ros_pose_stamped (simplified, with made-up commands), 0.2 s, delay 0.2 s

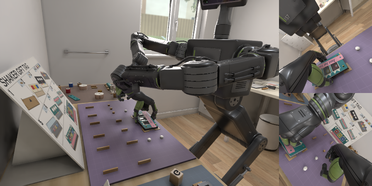R 428 -155 55, 0 -1 -100, 94 34 -1, 9, tips 17 30 107, 18 64 108, 6 43 74, -10 40 66, -21 39 60. L 391 0 21, 0 2 -100, 100 1 1, 57, tips 15 -10 125, 24 -81 126, 6 -82 125, -10 -41 62, -21 -40 56. Base. Camera 683 568 345, -40 -86 -31, -91 40 5
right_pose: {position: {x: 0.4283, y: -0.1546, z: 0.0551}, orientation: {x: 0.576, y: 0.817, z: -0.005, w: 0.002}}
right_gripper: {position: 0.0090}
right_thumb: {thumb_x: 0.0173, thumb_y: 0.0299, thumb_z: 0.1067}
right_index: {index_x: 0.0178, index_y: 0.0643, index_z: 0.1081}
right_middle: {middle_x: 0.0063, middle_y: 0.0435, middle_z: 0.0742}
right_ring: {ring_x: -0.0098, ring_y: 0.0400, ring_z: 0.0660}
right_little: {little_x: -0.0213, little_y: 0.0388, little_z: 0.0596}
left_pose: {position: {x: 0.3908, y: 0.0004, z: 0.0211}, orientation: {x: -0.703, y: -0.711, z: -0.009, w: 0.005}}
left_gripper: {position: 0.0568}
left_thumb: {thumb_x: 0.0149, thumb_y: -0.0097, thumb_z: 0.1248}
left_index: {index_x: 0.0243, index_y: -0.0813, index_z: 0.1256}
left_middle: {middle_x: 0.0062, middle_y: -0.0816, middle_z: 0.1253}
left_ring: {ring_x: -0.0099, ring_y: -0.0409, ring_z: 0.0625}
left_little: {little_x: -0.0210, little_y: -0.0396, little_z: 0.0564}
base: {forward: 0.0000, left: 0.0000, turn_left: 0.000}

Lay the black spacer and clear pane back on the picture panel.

right_pose: {position: {x: 0.4284, y: -0.1546, z: 0.0550}, orientation: {x: 0.576, y: 0.817, z: -0.005, w: 0.002}}
right_gripper: {position: 0.0091}
right_thumb: {thumb_x: 0.0173, thumb_y: 0.0298, thumb_z: 0.1067}
right_middle: {middle_x: 0.0062, middle_y: 0.0437, middle_z: 0.0740}
right_ring: {ring_x: -0.0098, ring_y: 0.0400, ring_z: 0.0662}
right_little: {little_x: -0.0210, little_y: 0.0389, little_z: 0.0592}
left_pose: {position: {x: 0.3909, y: 0.0006, z: 0.0203}, orientation: {x: -0.703, y: -0.711, z: -0.009, w: 0.005}}
left_gripper: {position: 0.0623}
left_thumb: {thumb_x: 0.0147, thumb_y: -0.0077, thumb_z: 0.1248}
left_index: {index_x: 0.0243, index_y: -0.0839, index_z: 0.1256}
left_middle: {middle_x: 0.0061, middle_y: -0.0858, middle_z: 0.1249}
left_ring: {ring_x: -0.0100, ring_y: -0.0412, ring_z: 0.0620}
left_little: {little_x: -0.0214, little_y: -0.0395, little_z: 0.0557}
base: {forward: 0.0000, left: -0.0001, turn_left: 0.000}
